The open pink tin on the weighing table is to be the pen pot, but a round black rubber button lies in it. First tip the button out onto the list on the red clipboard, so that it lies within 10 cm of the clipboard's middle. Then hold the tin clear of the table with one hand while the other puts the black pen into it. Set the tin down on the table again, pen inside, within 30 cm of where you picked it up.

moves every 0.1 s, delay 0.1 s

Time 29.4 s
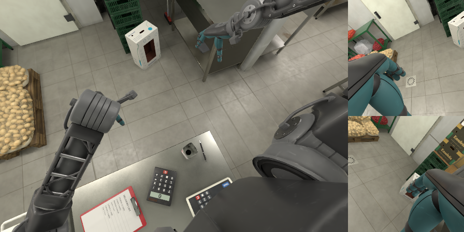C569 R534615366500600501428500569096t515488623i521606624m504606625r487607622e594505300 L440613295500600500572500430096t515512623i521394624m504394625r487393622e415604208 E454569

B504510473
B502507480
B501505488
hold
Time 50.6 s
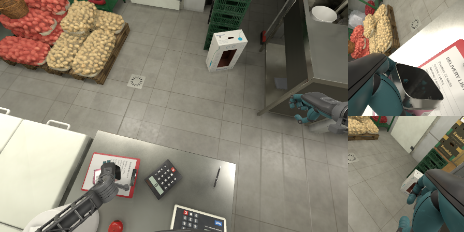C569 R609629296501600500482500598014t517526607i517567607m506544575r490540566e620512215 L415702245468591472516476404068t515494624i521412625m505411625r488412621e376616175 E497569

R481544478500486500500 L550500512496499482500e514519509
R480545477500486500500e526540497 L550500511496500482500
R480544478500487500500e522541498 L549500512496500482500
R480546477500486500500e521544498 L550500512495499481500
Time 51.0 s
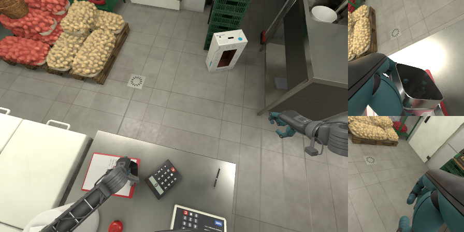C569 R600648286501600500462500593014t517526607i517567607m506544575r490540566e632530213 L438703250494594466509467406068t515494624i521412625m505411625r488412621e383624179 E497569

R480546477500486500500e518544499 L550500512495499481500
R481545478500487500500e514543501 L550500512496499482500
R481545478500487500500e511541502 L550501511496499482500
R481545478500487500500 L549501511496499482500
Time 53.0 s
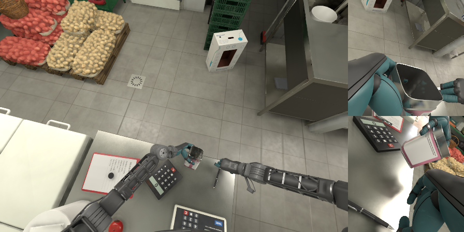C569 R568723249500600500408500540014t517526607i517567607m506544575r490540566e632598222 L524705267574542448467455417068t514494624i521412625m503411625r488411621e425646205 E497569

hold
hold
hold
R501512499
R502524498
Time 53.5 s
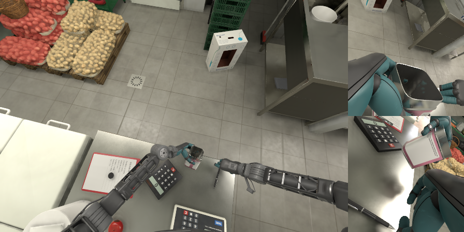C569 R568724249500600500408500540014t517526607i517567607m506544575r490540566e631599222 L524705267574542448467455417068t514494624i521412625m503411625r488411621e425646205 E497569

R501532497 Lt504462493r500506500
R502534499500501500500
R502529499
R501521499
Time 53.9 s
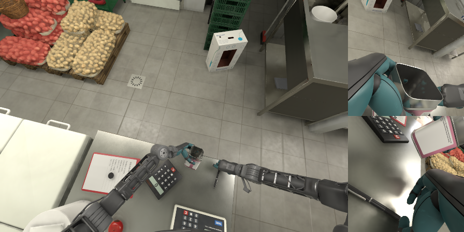C569 R569737249500600500409500541014t517526607i517567607m506544575r490540566e625609224 L524705267574542448467455417068t515494624i521412625m503412625r487412621e425646205 E497569

R501514500
R500510500
hold
R499505500i500501501
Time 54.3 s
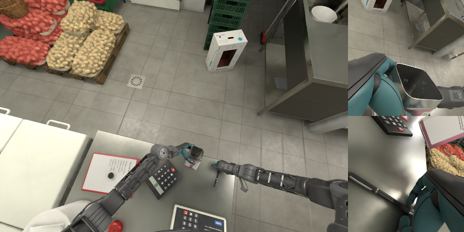C569 R569742248500600500409500541013t517527605i518567607m506544575r490540566e623612225 L524705267574542448467455417068t515494624i521412625m503412625r487412621e425646205 E497569

hold
Rt500499502i499501502
Rt500504502i500497502
Rt500504501
R500505500i500496501
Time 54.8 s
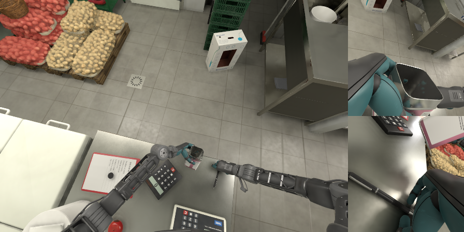C569 R569742249500600500409500541010t517529606i518565607m506544575r490540566e623612224 L524705267574542448467455417068t515494624i521412625m503412625r487412621e425646205 E497569

Ri500496501
Rt500502501i500496501
Ri500496501
Rt500497501i500496501
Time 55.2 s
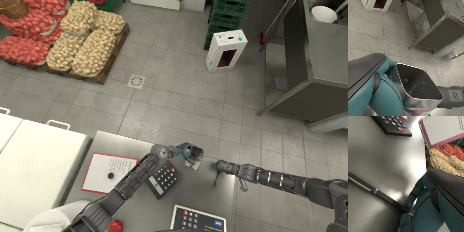C569 R569742249499600500409499541005t517532605i518561607m506544575r490540566e623612225 L524705267574542448467455417068t515494624i521412625m503412625r487412621e425646205 E497569

hold
Ri500496501
Rt501500501i500501501
Rt501503500i500499500m500500498r500500499
Rt501506499i501497498m500500497r500500497
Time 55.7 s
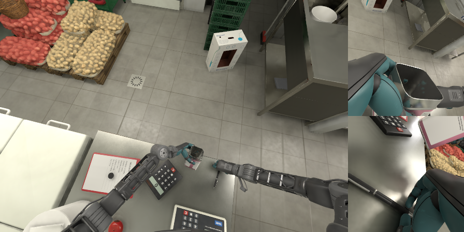C569 R569742249499600500409499541006t517530605i518559606m506544575r490540566e623612225 L524705267574542448467455417068t515494624i521412625m503412625r487412621e425646205 E497569

R502504498t501506499i501495498m500500497
R501501498499500499500i501495499m500500497r500500497
R500496499t500503500m500500497r500500497
R500489499t500504500i500496500m500500497r500500497
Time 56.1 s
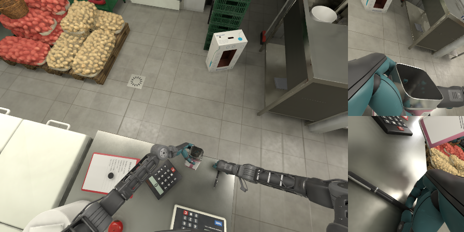C569 R569742248500600499409500541000t518535604i519555605m506544571r490540563e623612225 L524705267574542448467455417068t515494624i521412625m503412625r487412621e425646205 E497569

R500481500t500505499i500495499m500500497r500500497
R499472501501500500500m500500497r500500497
R498465502503499501500t501506498i501494498m500500497
R496458505505497503500m500500497r500501498
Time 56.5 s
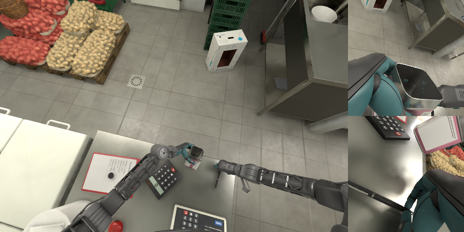C569 R569733249500600500409500541000t517536605i519555607m506544567r490540559e629604221 L524705267574542448467455417068t515494624i521412625m503412625r487412621e425646205 E497569

R493455507508495504500i501494497m500500497
R490454511511494506500t501506497i501493496m500501498r500501499 Lt502462493m502512498
R488456511513493507500
R487456513515492508500m500501499r500501499
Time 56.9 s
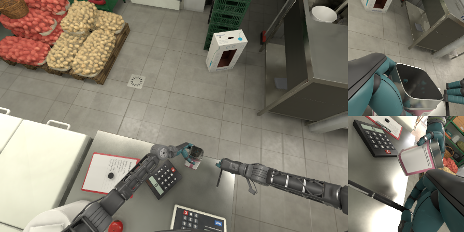C569 R566716252494599511407491534000t517536606i519554607m506544564r490541557e634595217 L524705267574542448467455417068t515494624i521412625m504412625r487412621e425646205 E497569

R487457513515492508500
R487457513515492508500
R486457513515492508500
R487458514515492508500
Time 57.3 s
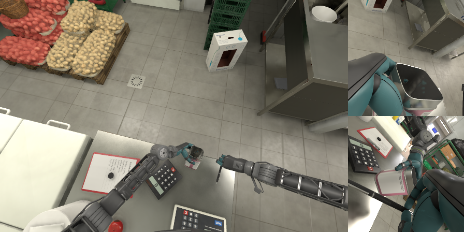C569 R559694259479592534405472517000t518536605i519554607m506545563r490542556e638583214 L524705267574542448467455417068t515494624i521412625m505412625r488412621e425646205 E497569

R487458514515492508500
R487459514515492508500
R486462514515492508500
R486469515515492508500
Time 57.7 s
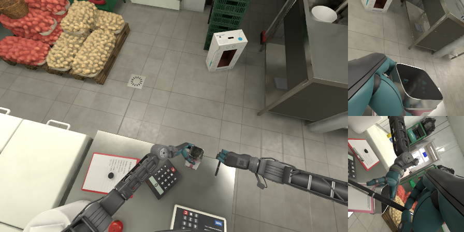C569 R553675266464579549408460498000t518536605i519554607m506545563r490542556e639577214 L524705267574542448467455417068t515494624i521412625m505412625r488412621e425646205 E497569

R486477516515492507500
R485487517515492507500
R484494518515492508500
R484498519514492508500
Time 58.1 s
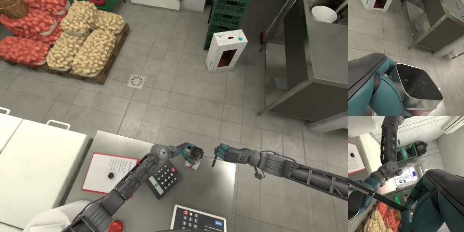C569 R546666274450562560415453477000t518536605i519554607m506545563r490542556e638582216 L524705267574542448467455417068t515494624i521412625m505412625r488412621e425646205 E497569

R484499519514492508500e491527514
R484500519515492508500
R484500519515492507500
R484501518514493507500
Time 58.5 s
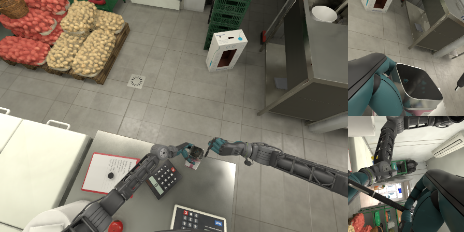C569 R538665282436541565425451456000t518536605i519554607m506545563r490542556e633594222 L524704267574542448467455417068t515494624i521412625m505412625r488412621e425646205 E497569

R485500518514493507500
R487500516512494506500
R490500512509495504500
R495500506505498502500
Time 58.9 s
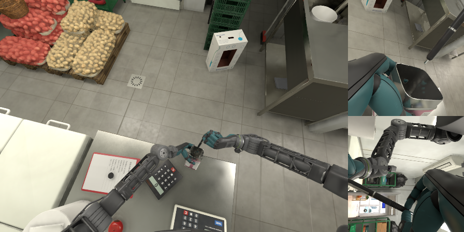C569 R532664289427524564434454441000t518536605i519554607m506545563r490542556e629602227 L524704267574542448467455417068t515494624i521412625m505412625r488412621e425646205 E497569

hold
hold
R500500500
R500501500
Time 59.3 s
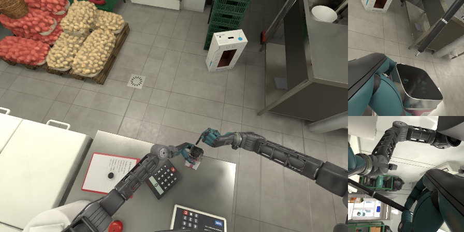C569 R531664291425520564435456438000t518536605i519554607m506545563r490542556e627604228 L524704267574542448467455417068t515494624i521412625m505412625r488412621e425646205 E497569

R502504495
R505508489
R506514484 L500500500
R504520482
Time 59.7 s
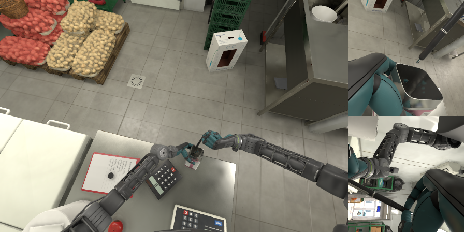C569 R532666287425520564435456438000t518536605i519554607m506545563r490542556e627604227 L524704267574542448467455417068t515494624i521412625m505412625r488412621e425646205 E497569

R499526481
R496531481 Lm500511498
R494533483
R494533484
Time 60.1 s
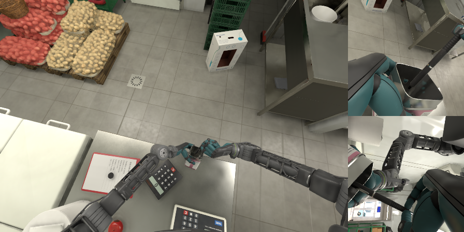C569 R531680278425520563436455438000t518536605i519554607m506545563r490542556e624611225 L524705267574542448467455417068t515494624i521412625m504411625r488412621e425646205 E497569

R494529486
R495524489t500506498r499501499
R497517492i501492495
R498511495e494505503
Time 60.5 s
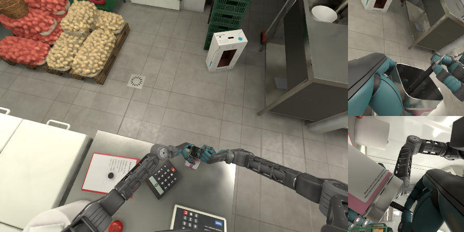C569 R529691273425519563436455438000t517536606i519554607m506545563r489543555e618618224 L524705267574542448467455417068t515494624i521412625m504411625r488412621e425646205 E497569

R499505497
R500501500
hold
hold
Rt500504498i501494496
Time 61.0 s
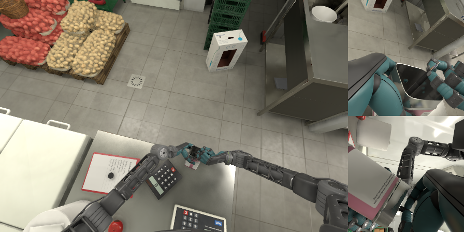C569 R529692272425520563436456438000t517536606i519554607m506545563r489543555e618619224 L524705267574542448467455417068t515494624i521412625m504411625r488412621e425646205 E497569

Rt500501500i500498499
Rt500499500i500501500
Rt500497501i499503500
Rt500495501i499505500
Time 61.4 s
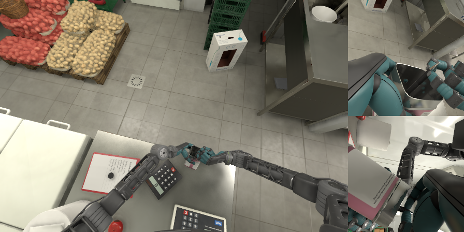C569 R529692272425520563435456438000t517535606i519555608m506545563r489543555e618619224 L524705267574542448467455417068t515494624i521412625m504411625r488412621e425646205 E497569

Rt500489500i498514500m500499505r500498504
Rt500492500i498511500m500499506r501497506
Ri499507500m500500506r501498508
Rm500500506
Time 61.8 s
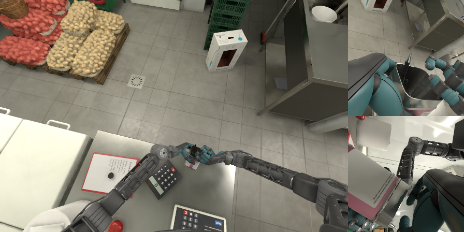C569 R529692272425520563436456438015t517525606i517568608m506544568r490541560e618619224 L524705267574542448467455417068t515494624i521412625m504411625r488412621e425646205 E497569

Rm500500505r500500504
R500499501m500499504
R505490503r500500502
R511480506m500500501
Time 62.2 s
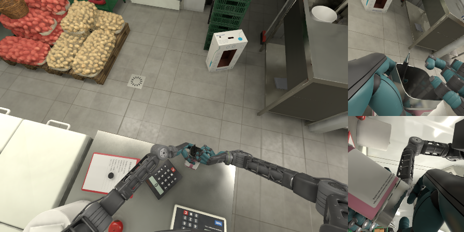C569 R529692273425520563436455438016t517525607i517568608m506543574r490540565e619617224 L524705267574542448467455417068t515494624i521412625m504411625r488412621e425646205 E497569

R522476507
R530476506 L500500500501500500500
R539480504 L498501497504501498500e493499500
R546485502 L497503493507502496500
